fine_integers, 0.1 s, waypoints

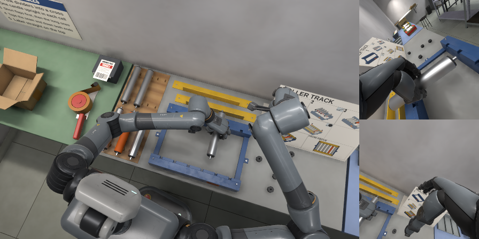R 552 -251 458, 0 0 -100, 100 0 0, 96, tips 17 -13 122, 29 106 124, 6 107 125, -18 107 121. L 518 -117 113, 0 1 -100, -17 99 1, 31, tips 17 -24 123, 26 -72 124, 6 -72 124, -14 -43 56. Base. Camera 124 -143 1221, 32 17 -93, 46 -89 -1
55200,-25104,45779,22212,22212,-20,9600,1682,-1268,12194,2906,10595,12350,560,10699,12462,-1797,10678,12109,51804,-11654,11315,-2690,31292,113,3119,1722,-2407,12309,2579,-7179,12448,560,-7174,12422,-1356,-4278,5591,0,0,0

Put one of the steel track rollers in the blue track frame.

55145,-25124,45840,22213,22217,-1,9600,1682,-1267,12195,2905,10593,12351,560,10697,12462,-1797,10676,12109,50981,-14635,11405,-2751,31222,-37,1674,2029,-5102,11410,2481,-5792,12132,560,-5789,11935,-1346,-4282,5583,0,0,0
